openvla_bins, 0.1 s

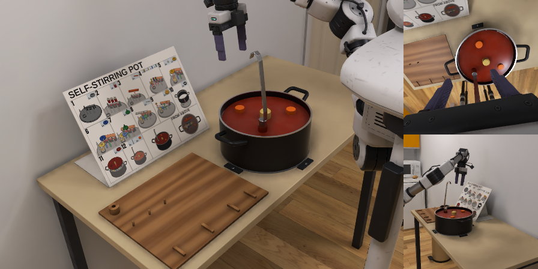R 87 -235 1282, 16 88 45, 68 -43 60, 79. Base. Camera 835, -6 -84 -54

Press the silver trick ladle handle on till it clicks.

done
